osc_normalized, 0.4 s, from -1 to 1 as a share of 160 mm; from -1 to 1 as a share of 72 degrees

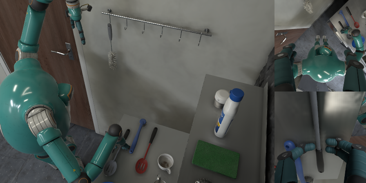R 351 -296 1, 11 10 -99, -70 72 0, 24, tips 0 -21 130, 12 20 130, -12 20 131. L 301 43 614, 0 0 -100, 0 -100 0, 126, tips 0 75 145, 12 -74 147, -12 -74 147. Camera 130 -1016 1336, 28 61 -74, 91 -42 0

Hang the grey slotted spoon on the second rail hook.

[0.000, 0.000, 0.000, 0.000, 0.000, 0.000, 0.80, 0.000, 0.018, 0.000, 0.000, -0.025, -0.005, 0.000, -0.032, 0.000, 0.000, 0.000, 0.000, 0.000, 0.000, 0.000, -1.00, 0.000, 0.000, 0.000, 0.000, 0.000, 0.000, 0.000, 0.000, 0.000]
